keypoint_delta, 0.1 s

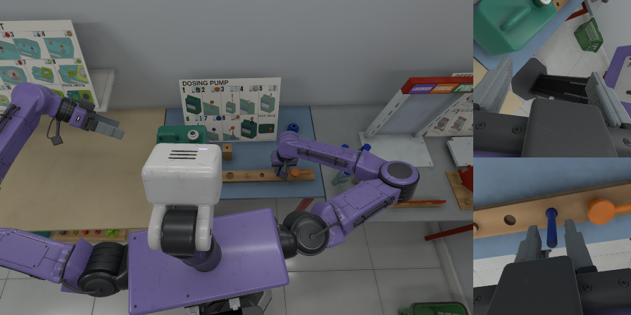R 179 1005 440, 0 100 0, 100 0 4, 32. L -369 686 433, 74 67 -1, 49 -55 -68, 94. Base. Camera 1096, 0 90 44, 100 0 0

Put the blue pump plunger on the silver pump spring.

R500500500525500500475500499 L500500500 B500500500
